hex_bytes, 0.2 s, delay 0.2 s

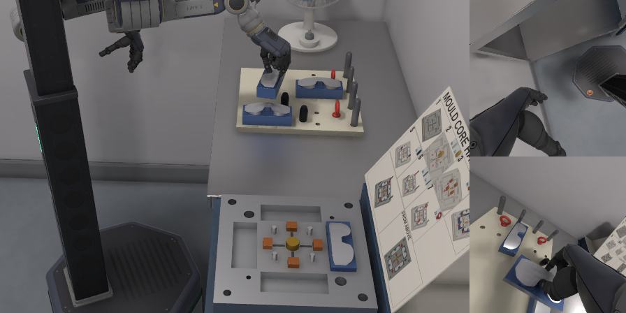R 125 938 1585, 0 100 0, 96 0 -26, 7, tips 15 32 124, 15 63 125, 6 45 63, -10 42 57, -22 42 51. L -355 1024 1784, -67 73 -13, -65 -66 -37, 96, tips 15 12 123, 21 -106 124, 4 -106 125, -13 -107 122, -28 -104 102. Base. Camera 1087, 1 62 79, 100 -1 0

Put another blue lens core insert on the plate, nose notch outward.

62A98F8077FC8049B1FFF8008008008008008008008008008008008008008008008048017FE800800800000800800800800800800800800800800800800800800800800800800
